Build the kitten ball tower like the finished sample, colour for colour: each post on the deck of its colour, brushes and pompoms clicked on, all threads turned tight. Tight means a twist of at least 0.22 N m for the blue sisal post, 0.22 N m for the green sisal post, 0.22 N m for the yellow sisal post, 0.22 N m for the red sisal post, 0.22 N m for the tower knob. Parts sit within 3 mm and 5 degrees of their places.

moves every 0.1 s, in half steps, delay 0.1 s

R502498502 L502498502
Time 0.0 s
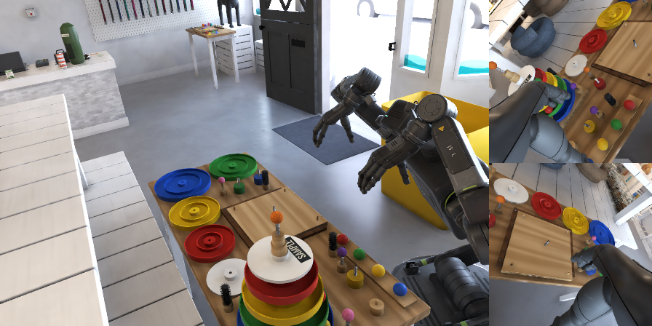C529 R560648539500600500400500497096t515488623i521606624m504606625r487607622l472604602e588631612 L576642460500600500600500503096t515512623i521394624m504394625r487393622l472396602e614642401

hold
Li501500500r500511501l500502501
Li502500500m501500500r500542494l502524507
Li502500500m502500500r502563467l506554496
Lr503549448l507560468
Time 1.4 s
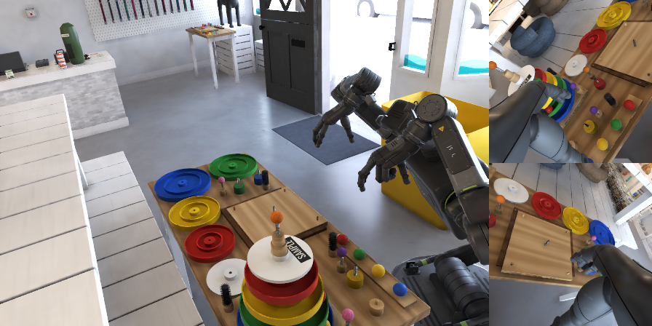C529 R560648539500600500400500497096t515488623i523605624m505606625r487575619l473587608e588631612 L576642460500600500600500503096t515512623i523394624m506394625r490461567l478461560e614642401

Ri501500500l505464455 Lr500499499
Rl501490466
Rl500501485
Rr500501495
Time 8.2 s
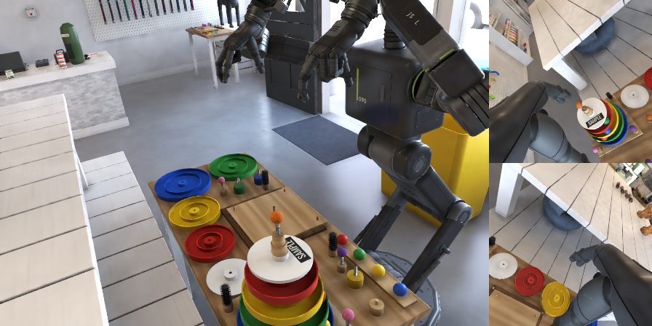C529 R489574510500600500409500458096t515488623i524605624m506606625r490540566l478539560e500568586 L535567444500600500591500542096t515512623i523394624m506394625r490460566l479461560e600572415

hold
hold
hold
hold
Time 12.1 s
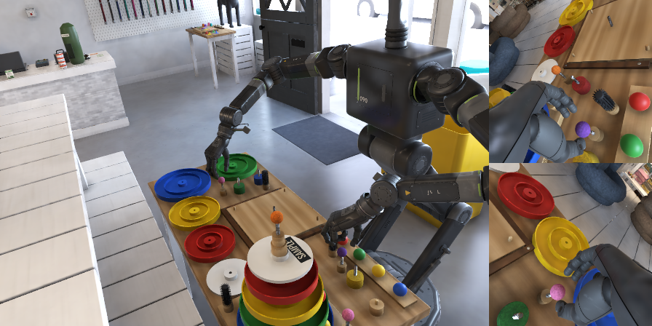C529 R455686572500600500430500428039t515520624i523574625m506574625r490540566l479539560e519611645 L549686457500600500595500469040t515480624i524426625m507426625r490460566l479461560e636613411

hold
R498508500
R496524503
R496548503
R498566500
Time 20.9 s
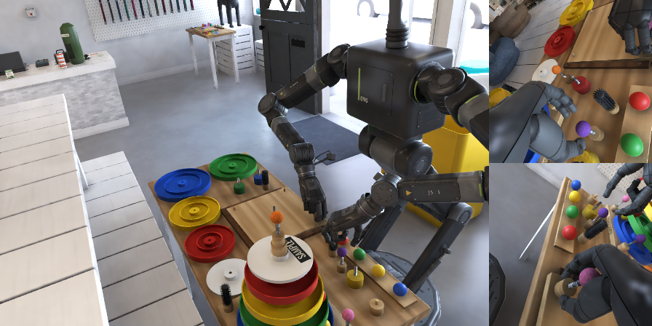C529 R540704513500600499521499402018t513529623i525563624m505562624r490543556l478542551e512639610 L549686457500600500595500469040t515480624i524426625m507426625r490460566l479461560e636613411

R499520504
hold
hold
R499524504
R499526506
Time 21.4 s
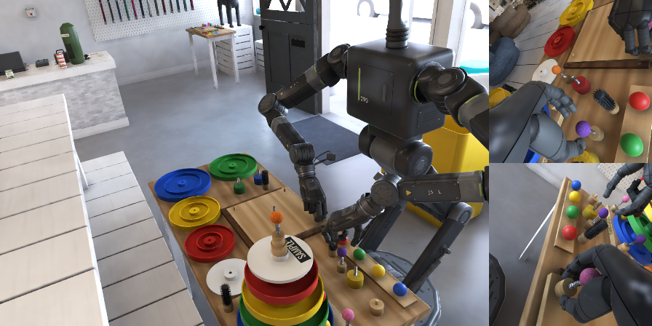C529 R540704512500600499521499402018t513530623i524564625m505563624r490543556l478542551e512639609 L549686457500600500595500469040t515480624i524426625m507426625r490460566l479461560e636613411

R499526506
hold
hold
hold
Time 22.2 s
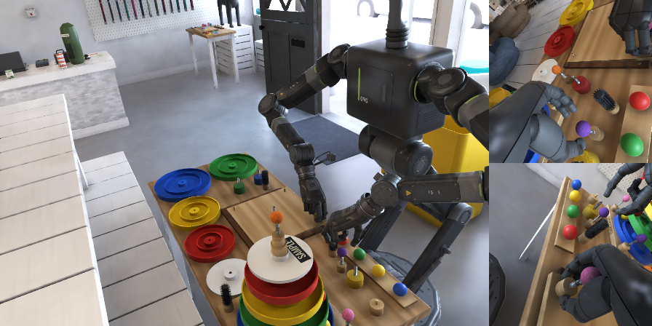C529 R540704513500600499520499402021t513528624i525565625m505564625r490543556l478542551e512639610 L549686457500600500595500469040t515480624i524426625m507426625r490460566l479461560e636613411

R499490506t500499500i499502500m500501500
R499476506500500500500m500501500
R499468504m500501499
R498468502
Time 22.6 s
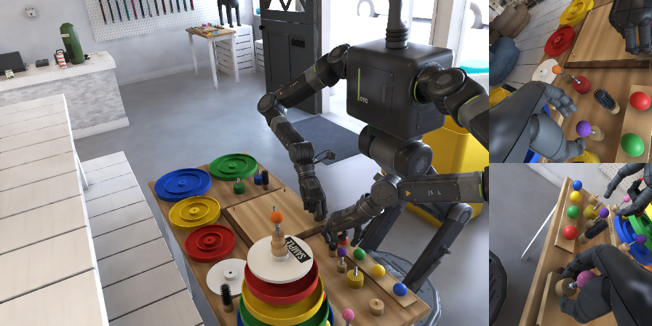C529 R540701513500600500521500402025t513527624i524568625m505566625r490543556l478542551e511638610 L549686456500600500595500469040t515480624i524426625m507426625r490460566l479461560e636613411

R498480502m500500499
Rt501498500m500500501r500499502l500499501
R500498502m501501501r500498506l501498505
Rt502499500i500501500r500499505l500499503
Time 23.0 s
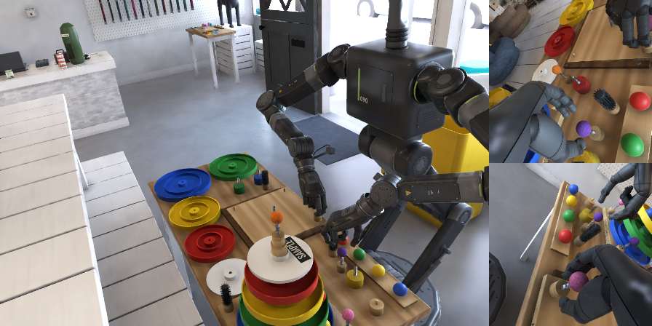C529 R540698514500600500521500402025t513527624i524567625m505566624r490543556l478542551e511637611 L549686457500600500595500469040t515480624i524426625m507426625r490460566l479461560e636613411

Rm501501501r500499503l501499505
Rt501500501m501501501r500500502l500499504
Rr500500502
Rr500500502
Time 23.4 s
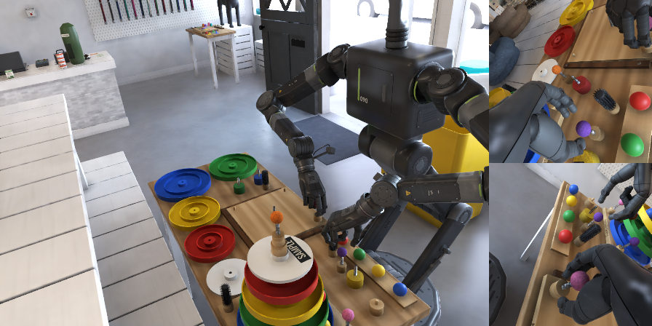C529 R540698514500600500521500402027t515525624i524568625m506568625r490541562l478539558e511636611 L549686457500600500595500469040t515480624i524426625m507426625r490460566l479461560e636613411

Rr500500502l501500501
Rt500505500i500496500m500496500r500499503l501500501
R500500500t500506500i500495500m500495500
Rt500506500i500495500m500494500
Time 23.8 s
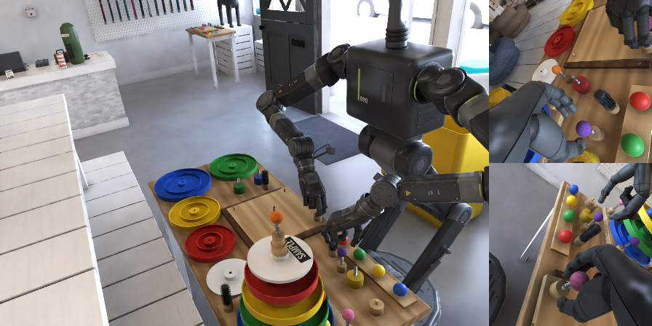C529 R540698514500600500521500402025t515527625i524567625m506567626r490541565l479539559e511636611 L549686457500600500595500469040t515480624i524426625m507426625r490460566l479461560e636613411

Rt500505500i500495500m500494500
Rt500505500i500495500m500494500
Rt500505500i500495500m500494500
Rt500505500i500495500m500494500
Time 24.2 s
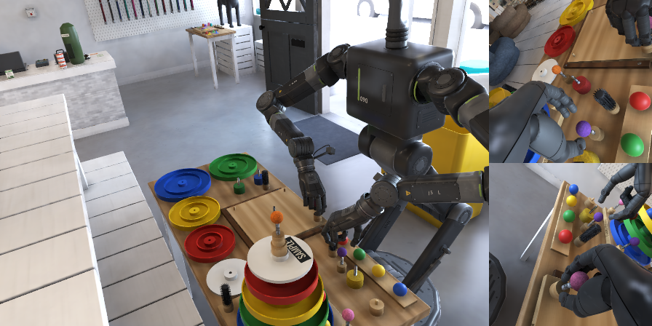C529 R540698513500600500521500402009t515535625i524560625m506558626r490540566l479539559e511637610 L549686457500600500595500469040t515480624i524426625m507426625r490460566l479461560e636613411

Rt500505500i500495500m500494500
Rt500506500i500494500m500495500
Rt500503499i500497499m500498499
Rt501506498i499497498m500497498r500500499
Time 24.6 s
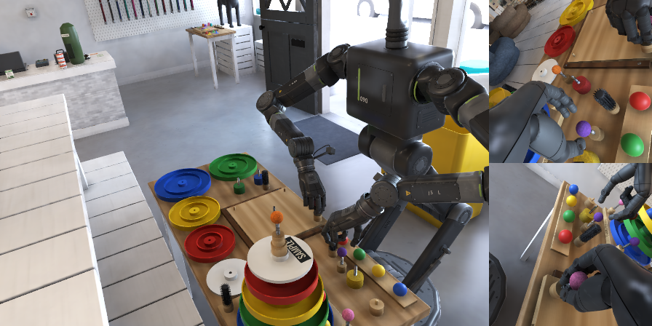C529 R540698513500600500521500402000t515539625i524555626m507552626r490540566l479539559e511637610 L549686457500600500595500469040t515480624i524426625m507426625r490460566l479461560e636613411

Rt501511495i498495497m499496497r500500497l500500498
Rt502513495i498493497m499495497
Rt502511496r500500497l501500497
Rt502506498i499494498m500499500r500500497
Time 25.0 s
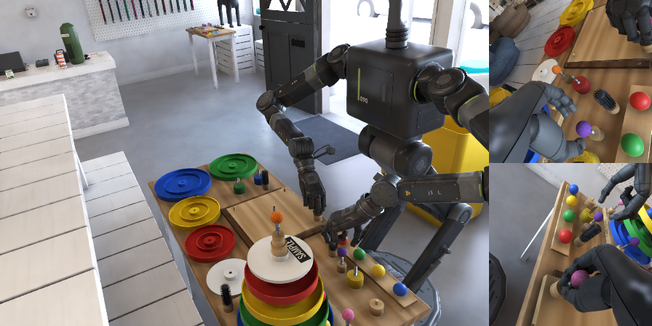C529 R540698513500600500521500402000t514543623i524555625m506549624r490540563l479539557e511637610 L549686457500600500595500469040t515480624i524426625m507426625r490460566l479461560e636613411

R500504500m500500501r500500497l501501498
R500508500m500499499r500500497l500500498
R502512502r500500497l500500498
R500514502t502508497l500500498
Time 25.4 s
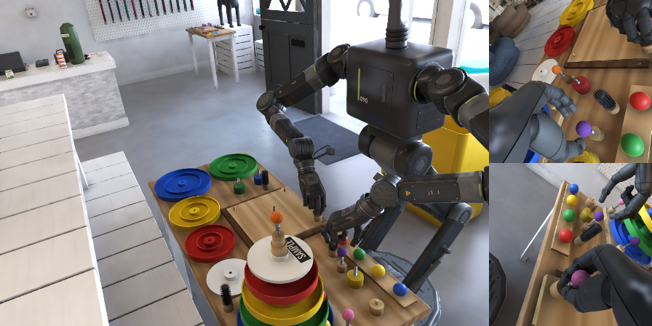C529 R540699513500600500521500402000t515542624i524554625m506549624r490540560l479540555e511637610 L549686457500600500595500469040t515480624i524426625m507426625r490460566l479461560e636613411

R500516502t502510497i498495498m500498499r500501498l500501498
R500520502t502511496m500497499l500501498
R500526502r500501499
R498530502r499501499l500501499
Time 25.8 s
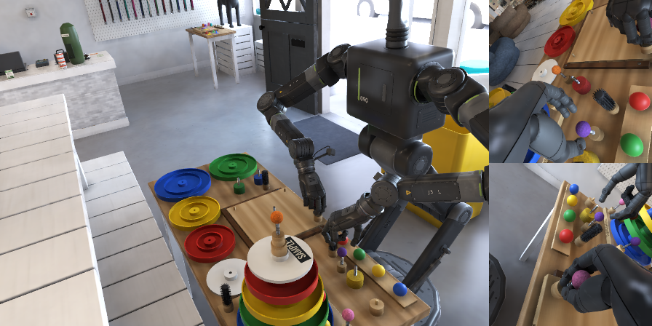C529 R540699513500600499521499402000t514542623i524554625m506549624r490541557l479541552e511637610 L549686457500600500595500469040t515480624i524426625m507426625r490460566l479461560e636613411

R498534502
R500538502r500501499l500501499
R500544502
R498500500
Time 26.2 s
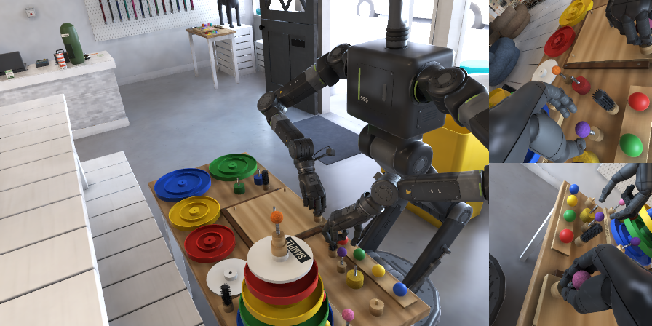C529 R540699513500600499521499402000t514541623i523553624m506549624r490542556l478542551e511638610 L549686457500600500595500469040t515480624i524426625m507426625r490460566l479461560e635613411

R498500498500500500500r499502499
hold
hold
hold
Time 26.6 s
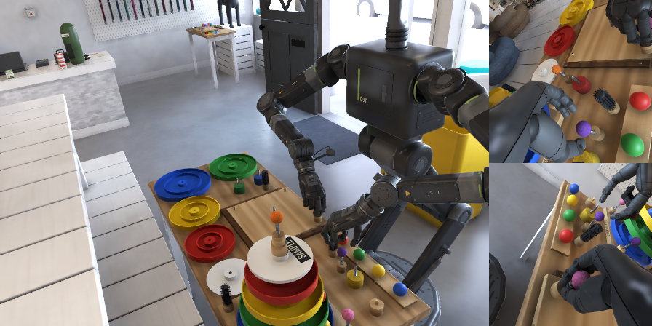C529 R540699513500600499521499402000t515541624i523554625m506549624r490543556l478542551e511638610 L549686456500600500595500469040t515480624i524426625m507426625r490460566l479461560e636613411

hold
R500498500
hold
hold
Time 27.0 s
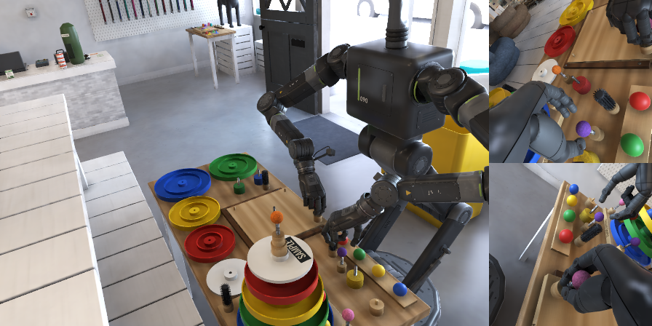C529 R540699513500600499521499402000t515542623i523554625m506549624r489543556l478542551e511638610 L549686457500600500595500469040t515480624i524426625m507426625r490460566l479461560e636613411

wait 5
R500500500502500500500t501509497i499496499m500498499 L498504502
R498500498t500503499i500499499m500499499 L498510502
Rt500499500i500501500m500501500 L498522500
Rt500499500m500502500 L498530500
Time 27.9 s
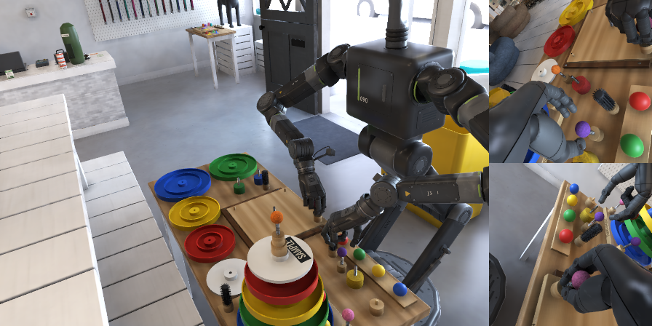C529 R540699513500600500521500402000t514541624i524555625m506549624r489543556l478542551e511637610 L549687457500600500595500469040t515480624i524426625m507426625r490460566l479461560e635614411

R498500500500498500500t501498500i500502500m500503501 L498536500
Rt500498500i500503500m500503501 L498536502
Rt500494500i500506500m500509501r500499501l500499501 L498538500
R500498502t500488500i501513500m500515500 L500538502
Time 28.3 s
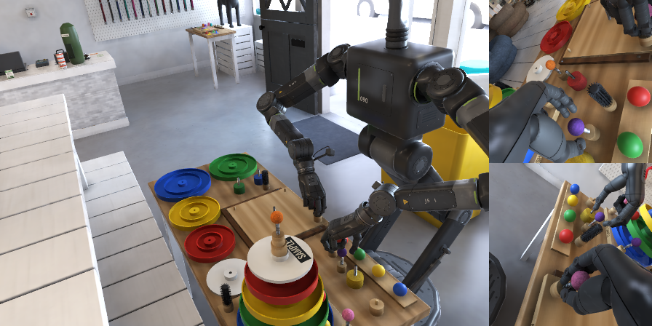C529 R540699513500600500522500402002t515538624i524558625m506552624r489543556l478542551e511637610 L548695457500600500595500469040t515480624i524426625m507426625r490460566l479461560e633618412

R500488502t500485500i500515500m500518500r500498506l501498505 L500538502
R500472502i500509501m500512501r500499504l501499504 L500536502
R500446502r500499507l501499506 L498534502
R500430502500502500500 L500532500
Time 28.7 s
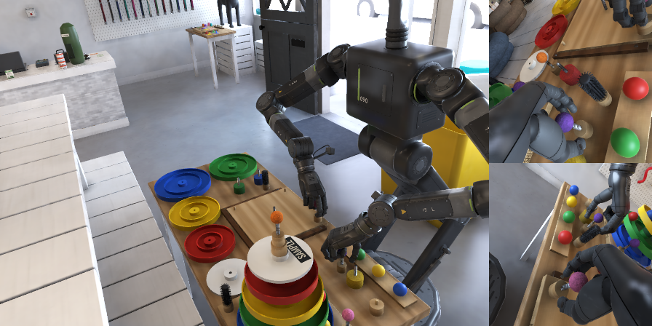C529 R540696513500600500522500402033t515523624i524572626m506571625r490541561l478540555e510635610 L548703457500600500595500469040t515480624i524426625m507426625r490460566l479461560e632622413

R500436500m500501500r500499503l501499503 L500524500
R500454500r500500502 L500516502
R500476502l500500501 L500506502
Rr500500501
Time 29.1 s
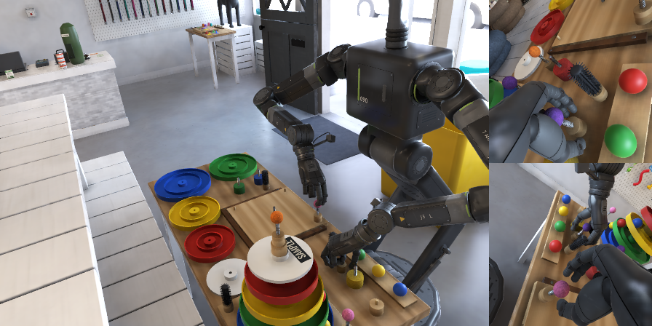C529 R540684513500600500521500402035t515522624i524572626m506572625r490540565l479539559e508631610 L548708457500600500595500469040t515480624i524426625m507426625r490460566l479461560e631624414

hold
hold
L498498500500502500500t500495500i500505500m500505500
L498498500500504500500
L500498502500504500500t500495500i500505500m500505500
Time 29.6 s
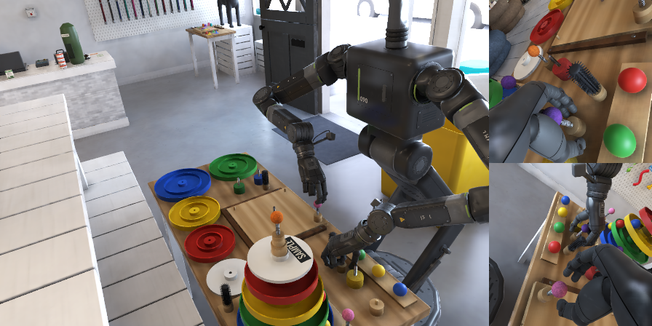C529 R540684513500600500521500402035t514522624i524572626m506572625r490540566l478539560e508631610 L548708457500600500595500468034t515478624i524429625m507429625r490460566l479461560e631624414

L500498502500504500500t500496500i500505500m500505500
L500500502500504500500t500496500i500505500m500505500
L500500500500504500500t500496500i500505500m500505500
L500498502500506500500t500501500i500505500m500501500
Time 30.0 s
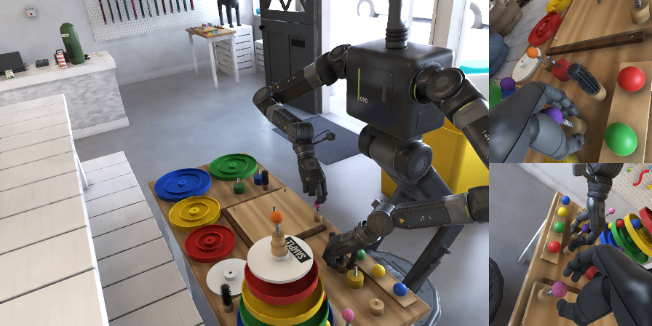C529 R540684513500600500521500402035t514522624i524572626m506572625r490540566l478539560e508631610 L548708457500600500594500466025t515474624i524434625m507434625r490460566l479461560e631623414

Lt500499500i500501500m499501500
Lt501488497i499504498m499505498r500500499l500500498
Lt502478494i499508497m499509496r500500497l501500497
Lt501481494
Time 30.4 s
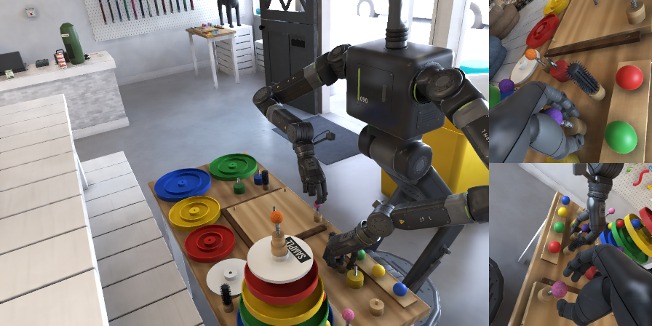C529 R540684513500600500521500402035t514522624i524572626m506572625r490540566l478539560e508631610 L548708457500600500593500463021t515472624i524437625m506436625r490460565l478461559e630623413

Li499509498m500509497r500500497l501499497
Lt501483495r500500497
Li498509497l501500498
Lm500510496r500500497l500500498
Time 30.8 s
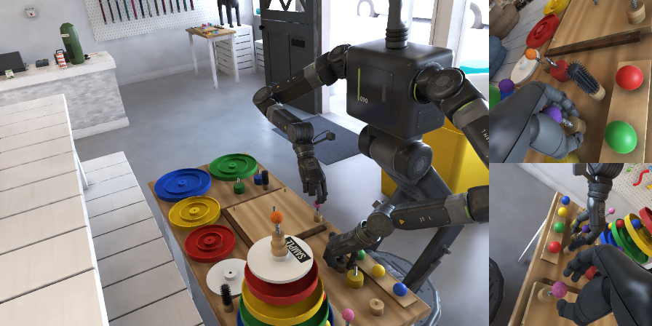C529 R540684513500600500521500402035t514522624i524572626m506572625r490540566l478539560e508631610 L548708457500600500593500463020t515471624i524437626m506436625r490460561l479460556e630623413

hold
L501500504r500499497l500500498
hold
L500498502l500499498
